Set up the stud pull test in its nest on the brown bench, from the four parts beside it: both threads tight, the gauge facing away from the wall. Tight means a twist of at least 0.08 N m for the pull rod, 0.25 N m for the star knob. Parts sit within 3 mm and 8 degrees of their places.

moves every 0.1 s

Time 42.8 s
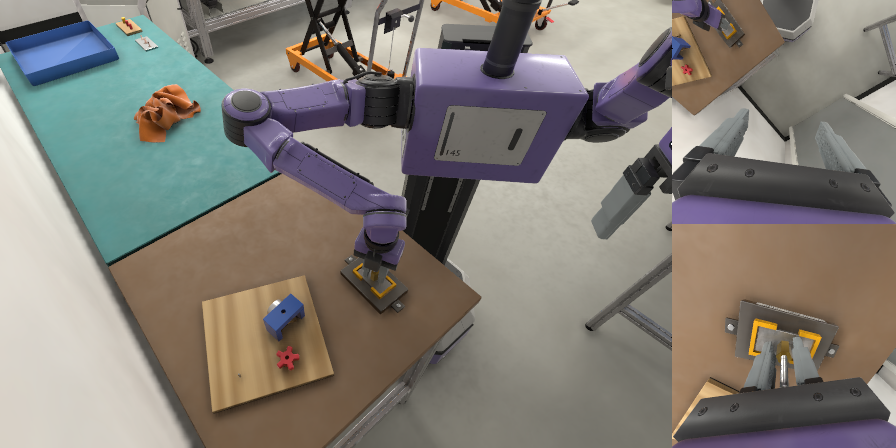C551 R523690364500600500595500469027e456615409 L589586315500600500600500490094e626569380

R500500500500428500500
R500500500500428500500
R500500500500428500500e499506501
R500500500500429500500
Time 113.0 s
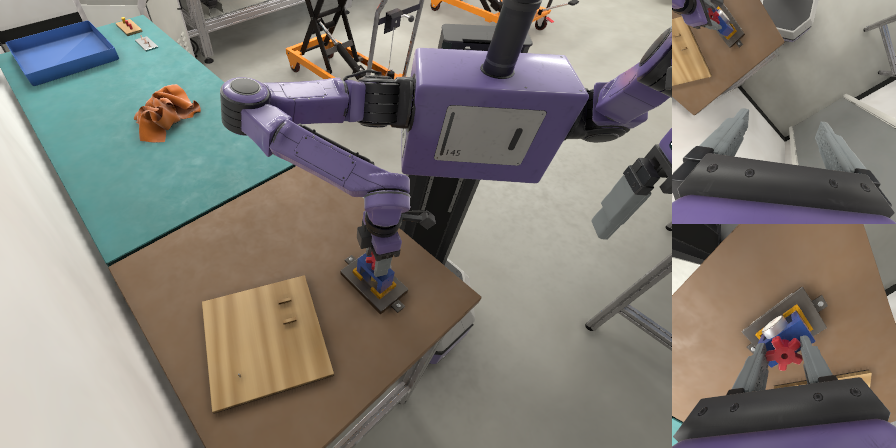C551 R523677364500600500526500403046e455611412 L589586315500600500600500490094e626569380

R500500500500500500514
R500500500500500500509
hold
hold
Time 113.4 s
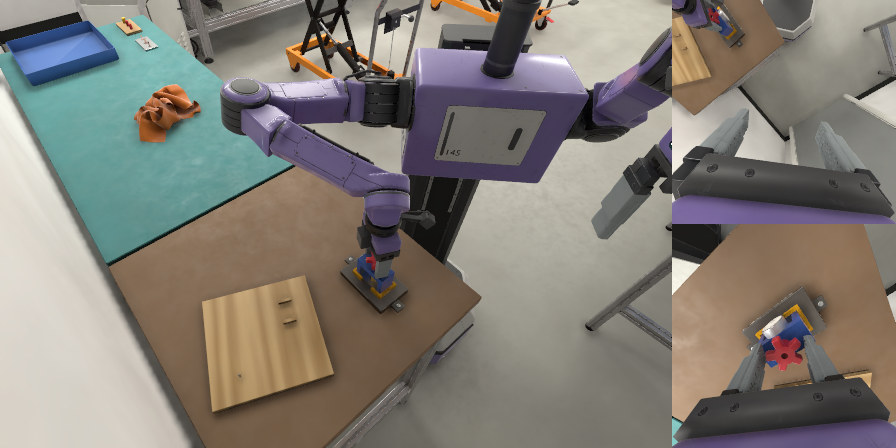C551 R523677364500600500526500403055e455611412 L589586315500600500600500490094e626569380

R500500500500491500500
R500500500500469500500
R500500500500448500500
R500500500500435500500e500506499
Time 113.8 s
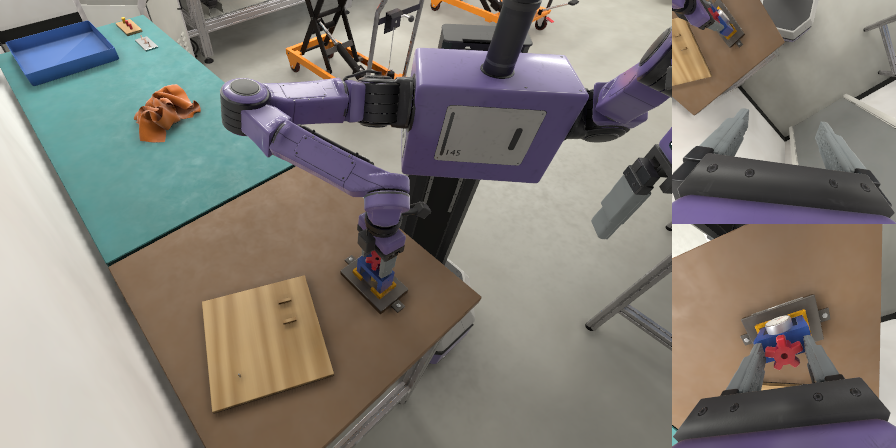C551 R523677363500600500561500421055e455611412 L589586315500600500600500490094e626569380

R500500500500432501500
R500500500500432501500e498510499
R500500500500432500500
R500500500500432500500
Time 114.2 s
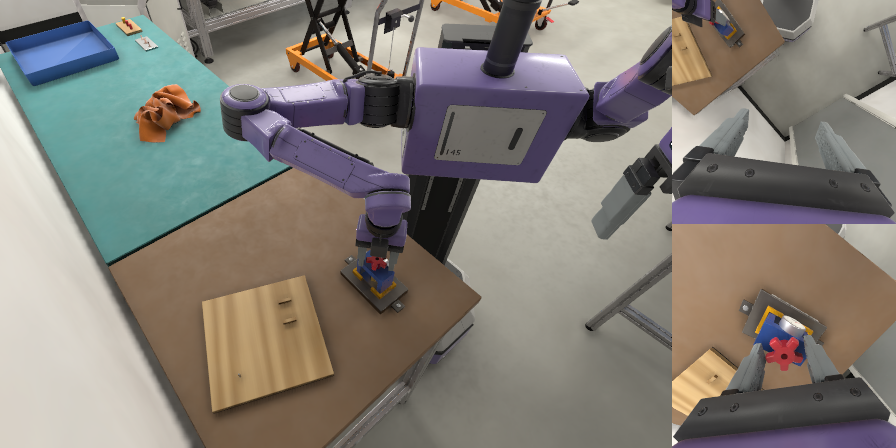C551 R523677363500600500600500492055e455614412 L589586315500600500600500490094e626569380

R500500499500431500500
R500500500500431500500
R500500499500431500500e500507499
R500500500500432500500
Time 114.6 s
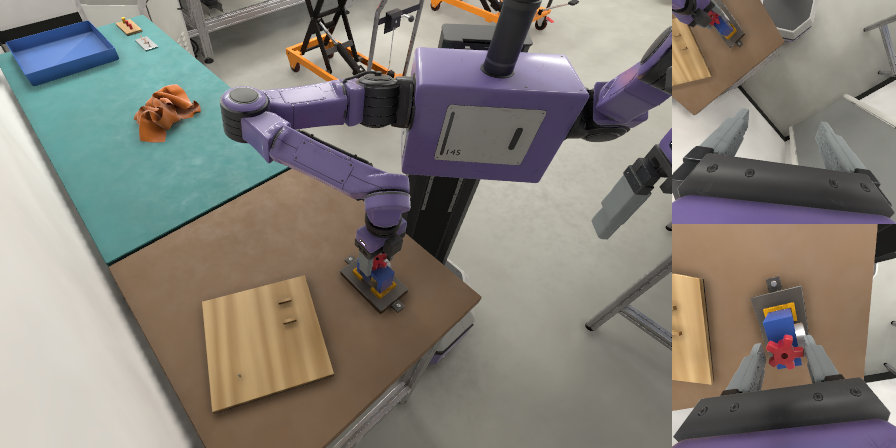C551 R523677363500600500572500569055e455615412 L589586315500600500600500490094e626569380

R500501500500432500500
R500500500500432500500
R501500500500431500500e499508499
R501500500500431500500
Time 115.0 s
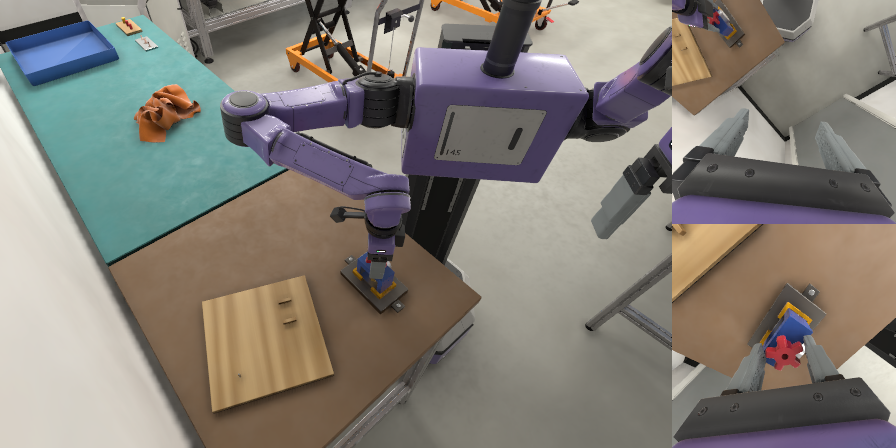C551 R523677363500600500497500600055e455617412 L589586315500600500600500490094e626569380

R501500500500431500500
R500500500499432500500
R500500501499432500500
R500500501499432500500e500507501
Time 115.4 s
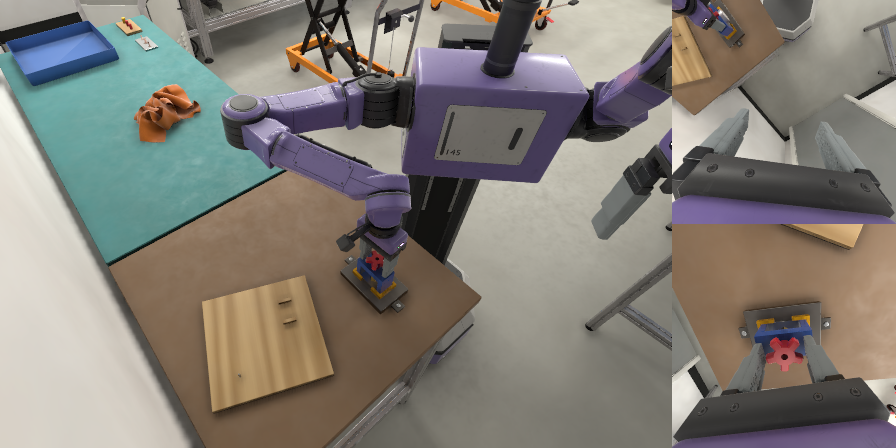C551 R523677363500600500424500565055e455619412 L589586315500600500600500490094e626569380

R500500501500431500500
R501500500500431500500
R500500500500431500500
R500500500500432500500e499506499
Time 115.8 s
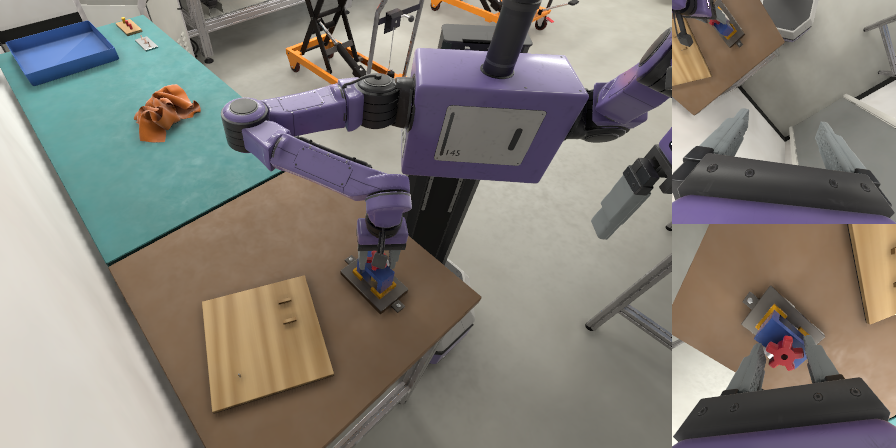C551 R523677363500600500401500486055e455621412 L589586315500600500600500490094e626569380

R500500501500441500500
R500500501500462500500
hold
hold
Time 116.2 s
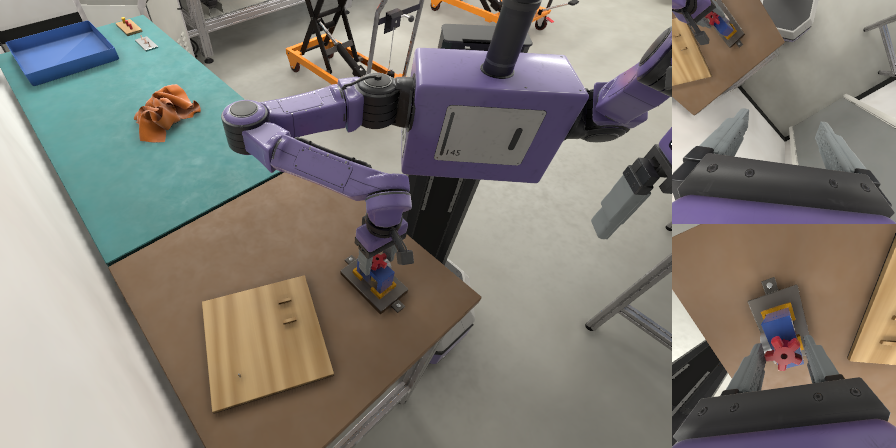C551 R523677364500600500416500445055e455623412 L589586315500600500600500490094e626569380

R501500500500500500500
hold
R500500500500500500460
R500500500500500500460
R500500500500500500460
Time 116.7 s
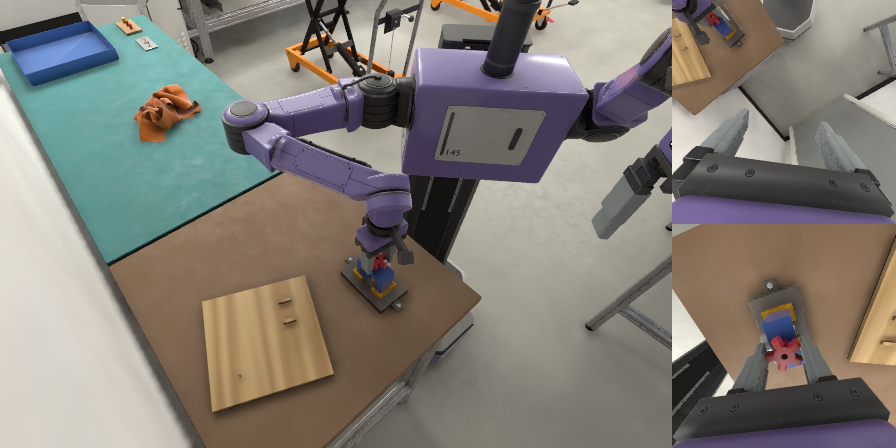C551 R523677363500600500416500445046e455623412 L589586315500600500600500490094e626569380

R500500500500500500490
R500500500500509500490
R500500500500530500490
R500500500500552500500
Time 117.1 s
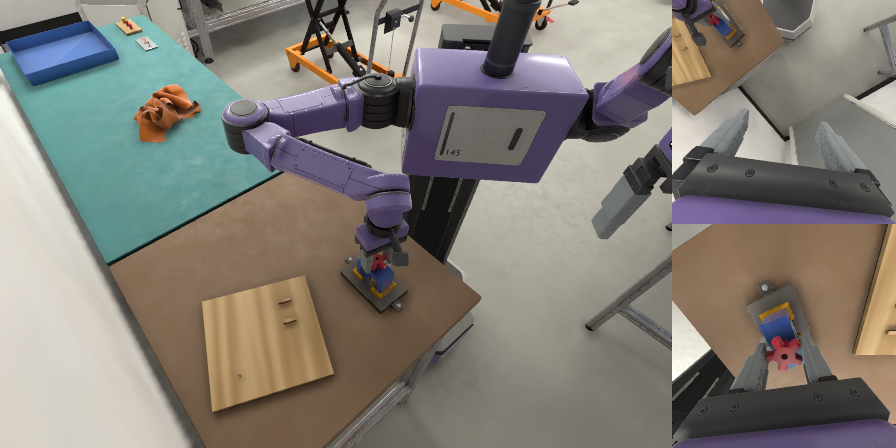C551 R523677363500600500407500463046e455622412 L589586315500600500600500490094e626569380

R500500500500565500500e500497500
R500500500500568500500
R500500500500569500500
R500500500500569500500
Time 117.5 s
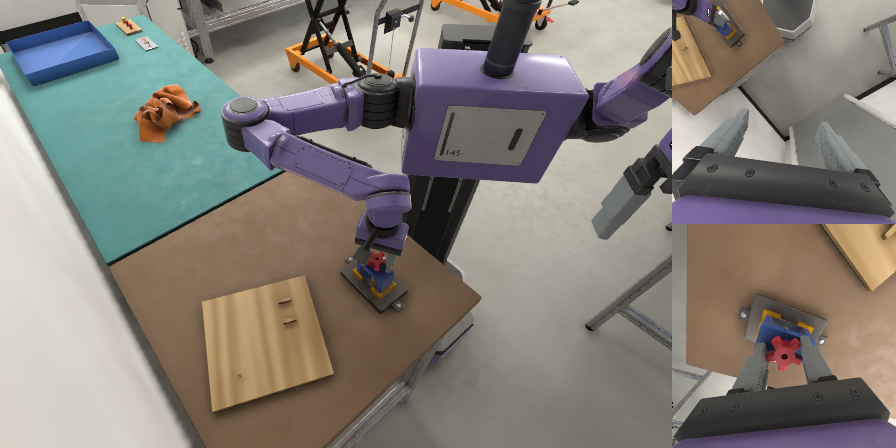C551 R523677363500600500410500543046e455621412 L589586315500600500600500490094e626569380

R500500500500569500500e500496500
R500500500500568500500
R500500500500568500500
R500500500500569500500
